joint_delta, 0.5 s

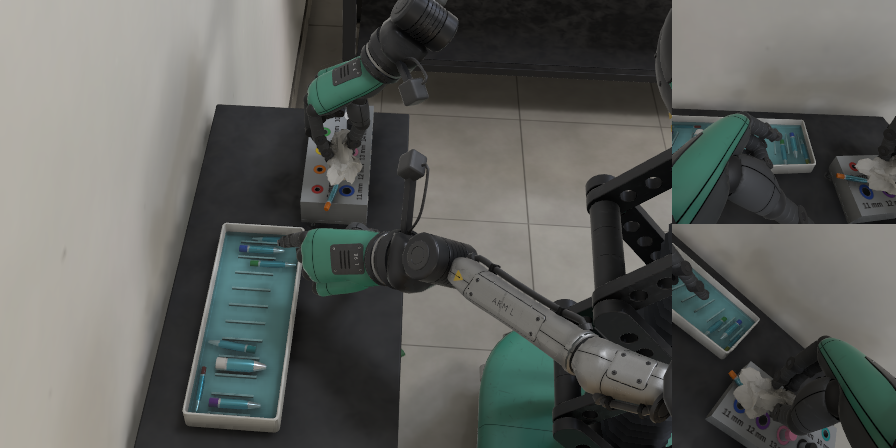R joints 95 26 -106 103 -131 65 -97, 503 15 99, 1 1 -100, 99 16 1, 8, tips 12 29 125, 25 53 126, 6 51 128, -10 43 56, -22 42 51. L joints 65 74 -87 118 31 -23 107, 492 165 89, 16 -69 -70, -97 -24 1, 69, tips 15 12 123, 16 -101 125, 7 -44 74, -10 -40 66, -22 -39 60. Torso joints 307. Base. Camera 385 897 960, 9 -65 -75, -99 -13 0

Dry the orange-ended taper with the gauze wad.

R506529499515505492485492t504519494i498492498m499489494r500500500l500500500 L500500500501499499501501t500500500i500496498m500500500r500500500l500500500 B500500500
